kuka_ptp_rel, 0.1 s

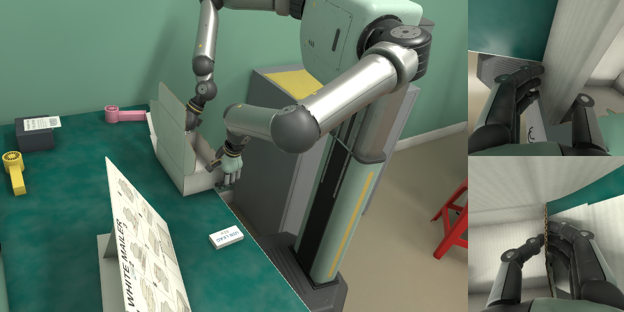R joints 81 49 -128 113 -21 -44 -145, 513 -217 851, 53 7 -85, 14 -99 0, 0, tips 0 -8 144, 23 9 146, 0 8 146, -23 6 146. L joints 72 22 -112 106 -48 -24 -83, 387 -15 831, 5 -28 -96, 36 -89 28, 6, tips 0 8 141, 23 -11 144, 0 -16 145, -23 -9 143. Torso joints 839. Base. Camera 771 906 1622, -34 -75 -57, -93 34 12

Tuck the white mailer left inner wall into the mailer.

L: PTP_REL {A1 -1.23, A2 3.03, A3 -0.25, A4 1.03, A5 5.07, A6 0.42, A7 -4.60}
L: GRIP(0.0)
